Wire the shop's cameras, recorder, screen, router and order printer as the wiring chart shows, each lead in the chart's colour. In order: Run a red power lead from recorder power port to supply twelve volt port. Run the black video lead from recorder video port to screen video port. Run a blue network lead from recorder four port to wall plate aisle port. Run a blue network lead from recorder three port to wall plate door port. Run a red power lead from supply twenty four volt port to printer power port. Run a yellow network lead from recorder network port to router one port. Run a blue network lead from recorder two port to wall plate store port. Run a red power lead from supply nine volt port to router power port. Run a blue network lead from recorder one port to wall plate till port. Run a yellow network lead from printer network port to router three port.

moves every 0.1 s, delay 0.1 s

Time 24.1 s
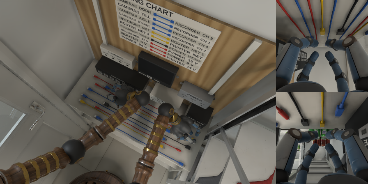C569 R580799297562572467578451539034t500473679i527500679m500527679r473500679e498748222 L463799359439572534510549413034t500527679i526500679m500473679r474500679e427740266

L499499500500500500500
R499499500 L499499499
hold
L499499499
hold
hold
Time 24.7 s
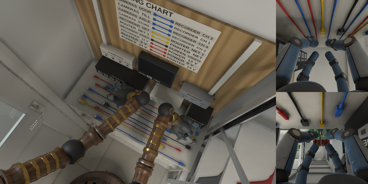C569 R580799297562572467578451539034t500473679i527500679m500527679r473500679e498748222 L463799359439572534510549413034t500527679i526500679m500473679r474500679e427740266

R505505497 L502508497500499500500t500495500i495500500m500505500r505500500
R510512494500500501500 L504516495500498500500i490500500m500510500r510500500
R510518493 L505520495t500495500i495500500m500505500r505500500
R508519494 L504520496500499499500t500495500i495500500m500506500r506500500
R504517496 L501518497t500495500i497500500
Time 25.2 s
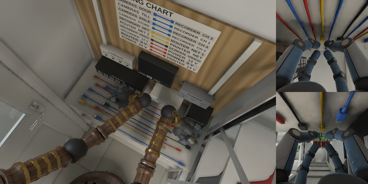C569 R584806295561572467578452539034t500473679i527500679m500527679r473500679e499747222 L465806358438571532511549414021t500521679i520500679m500480679r480500679e430737268

R500511498 L499513499t500499500i499500500m500500499r500500499
R498505500 L498505500i501500500m500499500r498500500
L497499500t500502500i502500500m500497500r497500500
L497498500t500504500i506500500m500496500r496500500
L497498501i505500500m500497500r498500500
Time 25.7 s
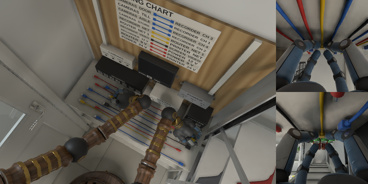C569 R584810295561572467578451539034t500474679i526501678m500527679r473500679e500747222 L465811358438572532512549414019t500519679i519500679m500480679r480500679e431736268

Ri502498501 L497498501t500506500i508500500m500495500r495500500
L497497500t500503500m500497500r497500500
Rt500499500 Lt500506500i510500501m500494500r494500500
Ri502498501 L498498500t500503500m500496500r496500500
L497498500t500505500i510500501m500494500r494500500
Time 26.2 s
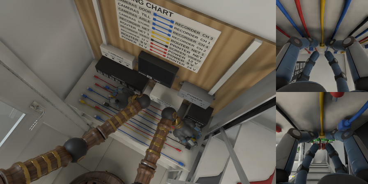C569 R584810295561572467578451538034t500474679i526501679m500527679r473500679e500747222 L465810358439572532512549414033t500526678i527500678m500474679r474500678e430737268

L497498500m500496500
Ri503497500 L495498501t500505500i511501501m500494500r494500500
L492498503m500496500
Ri503497501 L490498504t500505500i510501501m500495500r494500500
L490498504
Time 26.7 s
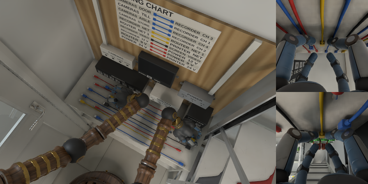C569 R585810295561572468578451538034t500473679i526500678m500527679r473500679e500747222 L462809359439572532512549414046t500533678i537500678m500467678r467500678e429738268

L492499502
Ri503498501 Li503500501
L497497501i501500501
L496493501t500498500i501500501m500502500r502500500
L493493502t500496500i493500500m500504500r508500500
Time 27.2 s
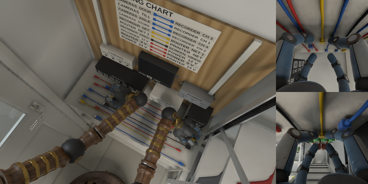C569 R585810295561572468578451538034t500473679i526500679m500527679r473500679e500747222 L460808361439572532512549414052t500536679i542500679m500464679r464500678e427739268

L492495503t500496500i487500499r509500500
Lt500496500i487500499m500504500r504500500
L499500499t500496500i495500500m500504500r504500500
L501501498t500496500i495500500m500504500
L501502498t500499499i498500499m500502499r502500499
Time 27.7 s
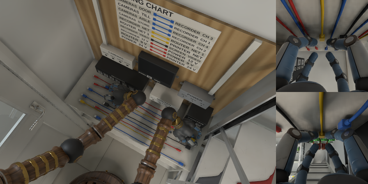C569 R584810295561572468578451538034t500473679i526500679m500527679r473500679e500747222 L458807361439572532512549414039t500529679i530500679m500470679r472500679e426740268

Rt500500501 L500504499t500496498i492500497m500507497r507500497
L499505499t500500501i499500500m500501500r501500500
Ri503498502 L499505499t500497499i495500498m500505498r505500498
L499505499t500494497i492500496m500508496r509500496
Rt500499500i503498501 L499503499t500500501i501500502m500499502r497500502
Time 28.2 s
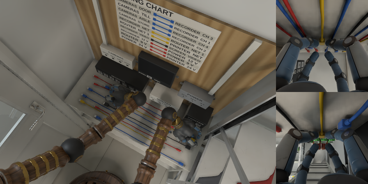C569 R584810295561572468578451538033t500474679i527500679m500527679r473500679e500747222 L459810361438572532512549414030t500525677i524500677m500476677r477500677e427739268

Lt500501501i501500501m500498501r498500501
Lt500499499i498500499m500502499r502500499
Rt500499500 Lt500497499i497500499m500503499r503500499
Lt500502501i504500502m500496502r495500502
Rt500498500 Lt500504503i506500503
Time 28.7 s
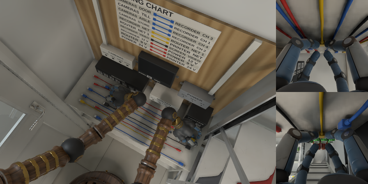C569 R584810295561572468578451538034t500474679i527500679m500527679r473500679e500747222 L459810361438572532512549414025t500523677i522500677m500479676r480500676e427739268

Lt500504502
Lt500501501i502500501
R499499499500500500500t500499501
hold
Ri502499500
Lt500501500
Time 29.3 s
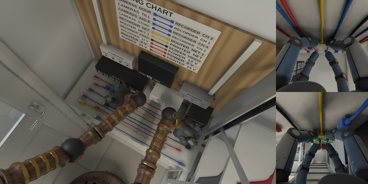C569 R584810295561573468578451538035t500473679i527499679m500527679r473500679e500747222 L459810361438572532512549414034t500527679i527500679m500473678r473500678e427739268

hold
Rt500501500i501500500m500499500r501500500 Lt500499500i498500500
R499501499t500507500i494501500m500494500r506500500 L499500499t500495500i494500499m500505500r506500500
R499503499499500499500t500505500i490501500m500490500r510500500 L498502499m500510500r510500500
R499503499t500505500i494500500m500495500r505500500 L498503500t500495500i495500500m500509500r505500500
R499503499t500499500i501499500m500495500r505500500 L499503500t500501500i500501500m500505500r505500500
R500504499t500503498i495498496m500496497r504500497 L499503500t500499499i497501498m500502498r503500498
R500504499t500505497i489497494m500491494r509500494 L498504500t500496498i492502496m500506496r508500496
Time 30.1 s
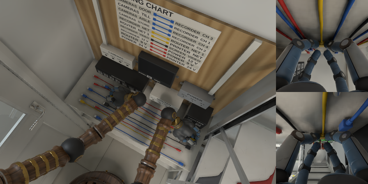C569 R584811294561572467578451539020t500480678i522502679m500519679r481500679e500747222 L459811361438572532512549414019t500520678i522498679m500482679r481500679e427739269

R500504499t500508496i485496492m500488492r512500492 Lt500493496i487503493m500511493r512500492
Ri486495493 Lt500493497i487504493m500510494r511500494
Rt500505498i488493494m500495497r505500497 Lt500494497i487504494
Ri488491494 Li488504494m499504498r504499498
hold
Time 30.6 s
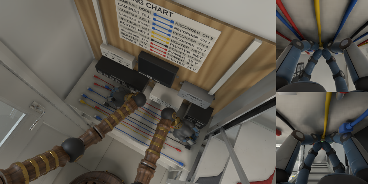C569 R584812295561572467578451539007t500484676i519506677m502510673r490498673e500747222 L459812361439572532512549414007t500517676i520495677m502490673r491502673e427739269

hold
hold
hold
R500498499 L499497500
R499493499 L499492499
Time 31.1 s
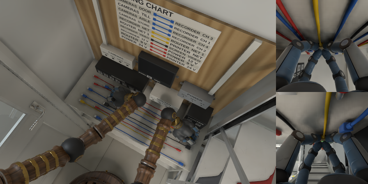C569 R584812295561572467578451539007t500483676i519505677m502510673r490498673e500747222 L459812361439572532512549414007t500517676i519495677m502490673r491502673e427739269

R499489499i488490494m498497499 L499488499t500497499i492505496m498501500r501498500
R499487499t500505497i491491495m498500500r500502500 L499487498t500499500i495505498m498498502r498498502
R498487499t500502499i495492498m498504503r496502503 L499488498t500499500i497505499m498496502r496498502
R498487500i496493498m498505503r495502503 L499489499
R499491500 L500492499
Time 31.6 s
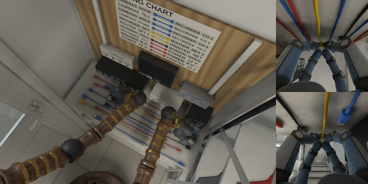C569 R584806295561572467578451539012t500480678i520502678m501512675r488499675e499748221 L459806361439572532512549414012t500519678i520496677m501487675r488500675e426740268

L499496499
hold
hold
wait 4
R499498499 L499499500
Li496502498
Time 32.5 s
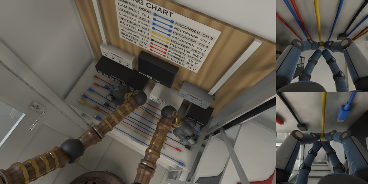C569 R584805295561572467578451539015t500480678i521501678m500514676r485500676e499748222 L459805361438572532512549414014t500519678i520496678m500486676r487500676e426740267

hold
L498499499
R498496498 L497496498
R495488495 L495487495
R490481492500499500500 L491481491
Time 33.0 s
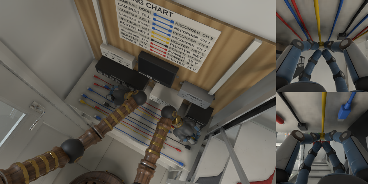C569 R584804295561572467578451539015t500480678i521501678m500514676r485500676e499748221 L459804361439572532512549414013t500519678i520496677m500486676r487500676e426741267

R480482487500497500500r501500500 L480482486501498500500t500497498r501500500
R471487484500496499500t500506497i493495497m500498499r502500499 L469487482501497500500t500496497i494502497m500502499r502500499
R465494483500495499500i491495496m500496498r504500498 L462495479500496501500t500495497i493502496m500503498r504500498
R462500484499494500500t500507496i490495495m500495497r505500497 L459501479500496501500i491503496m500505498r505500498
R461503484499494500500t500508496i488495494m500495497r505500497 L458503480500496501500t500494497i490504495m500505497r505500497
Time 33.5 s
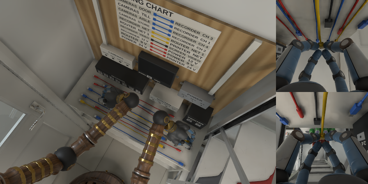C569 R572797288563572472575451543013t500480678i521501678m500513675r487500675e492755209 L447797353438573531516549414011t500518677i519495677m500487675r488500675e415750259

R461503484499494499500t500509495i487494493m500495497r505501497 L459503480500496501500t500493497i490504495m499506497r505499497
R463503484499495500500 L461503480500496501500r505499497
R467505486500495500500r504501498 L465505481500496501500i490505495
R474510489500496500500 L473510485500496501500
R483516492499498500500i488492494 L482515490
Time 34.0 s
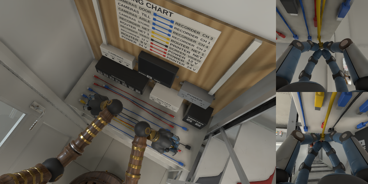C569 R552799280566572480569450552009t500482677i520503678m502510673r490498673e484762192 L426799342437573527521549416008t500517677i518494677m501490674r491502674e399759247

R491520496t500507497m498498499r502502499 L491519495t500496498i494505498m499500500r500498500
R496521498t500504498i493493497m498502501r498502501 L496521498
R499519499t500502499i496494498m498505502r495502502 L499518499i493506497m499501500r501498500
R500513499t500503498m498504502r496502502 L500513499t500495497i491506495m499503498r503499498
R499506499t500504498 L500506499500500500500t500497498i494506497m499501500r501499500
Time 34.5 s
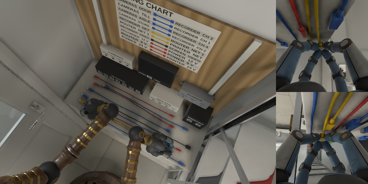C569 R547809278567572480568451554012t500481678i520502678m501512674r488499674e483763188 L420809339435572525522550416009t500518677i519494677m501489674r490501674e396761244

R499501498 Lt500498499i497506498m499498501r498499501
Lt500497498i496506498m499499500r499499500
Lt500496498m499500500
Lt500497498i497505499m499500500r500499500
Lt500497499i498506499m499499501r499499501
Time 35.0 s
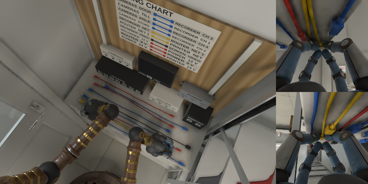C569 R547811278567572480569451554015t500480678i521502678m500514675r486500675e483763188 L420811339435572525522550416011t500519677i518495677m501487675r488501675e396761244

hold
R500500500 Lt500496498i496506498m500501499r502500499
Lt500494497i494505497m500503498r503500498
R500499499 Lt500493496i493505496m500505497r505500497
Rt500503498i494498497
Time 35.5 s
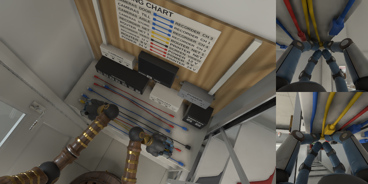C569 R547811278567572480569451554014t500481678i521502678m500514675r486500675e483763188 L420811339435572525522550416011t500519678i518495677m500487675r489501675e396761244

Lt500497498i498506499m499498501r498499501
Lt500498499
hold
L499500499
Lt500496498m500501500r501500500
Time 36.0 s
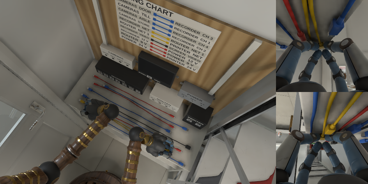C569 R547811278567572480569451554014t500480678i521503678m500514676r486500675e483763188 L421811339435572525522550416013t500519678i519495677m500487675r488500675e396761244

hold
Lt500495497i496506498m500502499r502500499
Lt499496498i498506499m500499500r500499500
Rt500502500i497498499 Lt500498499i499503500m500499500
R500499499501499500500t500501500i499500500 L500500499t500500501i500501500m500500501r499500500
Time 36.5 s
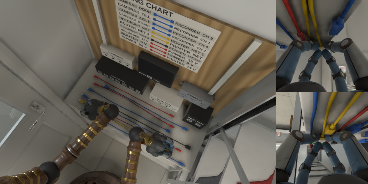C569 R547811278567572480569451554014t500480678i521503678m500514676r486500675e483763188 L420811339435572525522550416012t500519677i519495677m500487675r488501675e396761244

R501499499t500499500i501500500m500501500r499500500 L501500500t500501500i501500500m500499500
Rt500498499i501500499m500502500r498500500 Lt500502500i502501500m500499500r498500500
R500498500t500497499i502499499m500503500r497500500 L500498499t500502499i503501500m500497500r497500500
Rt500497500i503499500m500504500r496500500 Lt500503499i504501500m500497500r496500500
R499497499t500497500i503499500 L499498499t500505500i507503501m500492501r491500502
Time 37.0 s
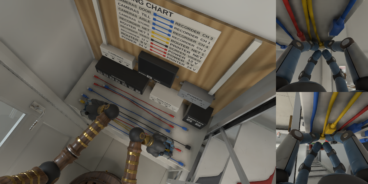C569 R547811278567572481568451554018t500478677i523503678m500516675r485500675e483763188 L421811339435572525522549416017t500522678i520494677m500485676r486500675e396761244

R499497499m500505501r495500501 L499497499t500504501i509505502m500492502r491500503
R499496499t500498501i502498501m500506503r494500503 L500496499i509506502m500492502r492500502
R500493499t500498501m500506503r493500503 L500494500i508505502m500495502r495500502
R500493499m500505502 L500493500
Rr497500501 Li498500500m500498501r498500501
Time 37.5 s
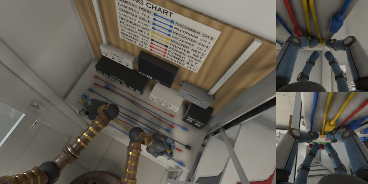C569 R547809278567572482568451554029t500474678i526501679m500523678r477500678e483763188 L421809339435572525522549416032t500526679i530501679m500475678r475500678e396761244

Ri500499500r498500501 Li495498500
L499499499
Rm500501500
R499496500 L499496499499500500500
R499489500499500500500 L500489499
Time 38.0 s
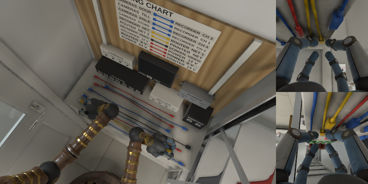C569 R547808278567572481568451554033t500474678i527500679m500526679r474500679e483763188 L421808339435572525522549416033t500527679i527500679m500474679r474500679e396761244

R499482500 L500482499
R499478499 L499478499
R499480502501501501500t500504500i495500500m500496500r505500500 L501480503t500495500i495500500m500504500r505500500
R499486510502503501500 L505486510501500498500
R500490519504504502500t500504501i495500500m500496501r506500500 L508490519502501496500t500495500i494500500m500505500r505500500
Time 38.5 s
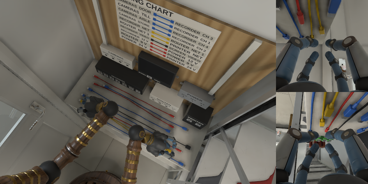C569 R547799278566573481569451554032t500475678i526500679m500526679r475500679e483763189 L421799339436572525522549415031t500525679i526500679m500474679r474500679e397760245

R499490527506504503500t500501500i499500499m500498500r501500499 L511491526503501495500t500499500i498500499m500501499r502500499
R498490532507505503500t500503498i494500497m500495497r506500497 L514490530503501493500t500496498i493500497m500506497r506500497
R498490537508506504500t500502500i498500500m500497500r501500500 L515490535504501491500t500499500i499500500m500501500r501500500
R498492539509506504500t500502500i497500499m500496499r503500499 L516492538504502490500t500497499i494500498m500505499r505500498
R497495540510506504500t500505498i493500497m500492497r507500497 L517496539504503490500t500494497i491500495m500509496r509500496
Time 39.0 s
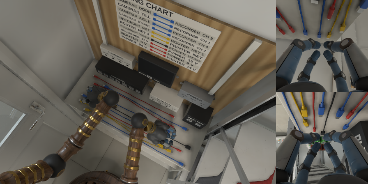C569 R546794294561578484576450542021t500480678i519500678m500520678r482500678e486758204 L428794355444578529527550418019t500519678i518500678m500480677r481500677e403756254

R497500538510506503500t500500501i501500501m500500501r499500501 L517499537504503491500t500501501i501500501m500499501r499500501
R498503534509505503500t500499501 L515503533504502492500t500501501i501500501m500499501r499500501
R498505528508503503500m500504502 L512505527504502492500t500504502i506500503m500495503r494500503
R498504522507502502500 L510504521503502494500i504500502
R499503514505501501500 L506502513503502496500
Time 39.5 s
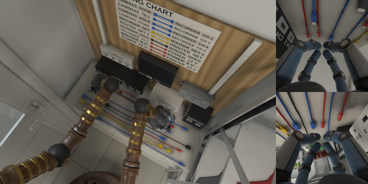C569 R544795315554583490582449525019t500481679i519500679m500519679r481500679e487750220 L437796375458583536532551420017t500519678i517500677m500482678r483500677e408750264

R500501505 L502501505
hold
L500499498
hold
hold
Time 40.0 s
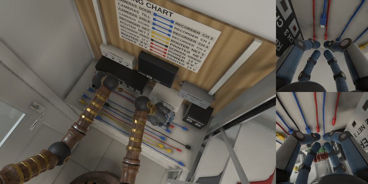C569 R544796319554584493583449522020t500481679i520500679m500520679r481500679e487749222 L439796379461584538533551421020t500520679i520500679m500481678r480500678e409750265

hold
L501499499
L501499498
hold
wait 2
R505508495500501500500 L493508502500500499500
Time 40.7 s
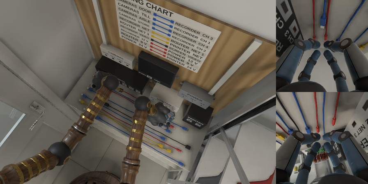C569 R544796319554584493583449522020t500481679i520500679m500520679r481500679e487749222 L439796379461584539532551421020t500520679i520500679m500481678r480500678e409750265

R510518492 L487518505
R512524491500501500500 L486524506
R511525492501501499500 L488525505
R506522494 L492521503
R502516497 L497515500
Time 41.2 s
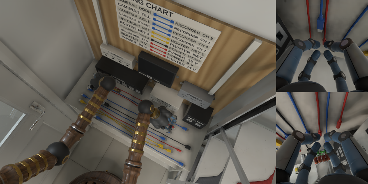C569 R549806316554584492583449520020t500481679i520500679m500520679r481500679e488751220 L434807382462584538533551421020t500520679i520500679m500481678r480500678e406751265

R500507499 L500507499
hold
hold
hold
Rt500504500i495500500m500495500r505500500 Lt500496501i495500500m500504501r504500501
hold
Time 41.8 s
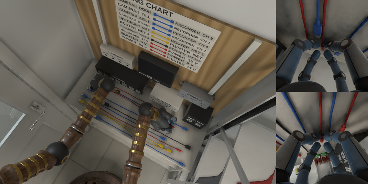C569 R550811316554584492583448520019t500481679i520500679m500520679r481500679e488751219 L433811382462584539533551421019t500520678i520500679m500481678r480500678e406751265

Rt500505500i495500500m500495500r506500500 Lt500495500i494500500m500505500r505500500
Rt500504500i494500500m500494500r506500500 Lt500494499i494500499m500507499r507500499
Rt500504500i494500500m500495500r506500500 Lt500494499i494500499m500506499r506500499
Rt500505500i494500499m500494499r506500499 Lt500495500i494500500m500506500r506500500
Rt500505500i493500499m500493499r507500499 Lt500495500i494500500m500506500r506500500
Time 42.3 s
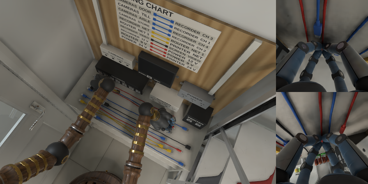C569 R550811316554584492583448520007t500487679i513500680m500513680r488500680e488751219 L433811382462584539533551421005t500512679i513500679m500487679r487500679e406751265

Rt500506500 Lt500494500i494500499m500507499r507500499
Rt500504497i493500496m500493496r507500496 Lt500494497i491500495m500509495r509500495
Rt500517490i476500485m500475485r526500484 Lt500486492i479500488m500522487r522500487
Rt500526482i463501472m500462472r541499473 Lt500481488i472499483m500528482r528500482
Lt500482489i473499484m500527483
